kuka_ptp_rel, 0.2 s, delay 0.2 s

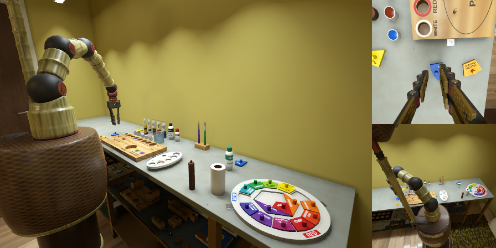R joints -58 39 31 60 0 50 -43, 406 612 114, 0 -2 -100, -98 -19 0, 24. Torso joints 337. Base. Camera 67 -910 446, 54 80 -25, 82 -57 -3

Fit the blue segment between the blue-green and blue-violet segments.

PTP_REL {A1 -0.38, A2 1.32, A3 -0.22, A4 -0.96, A5 0.03, A6 -0.14, A7 -0.38}
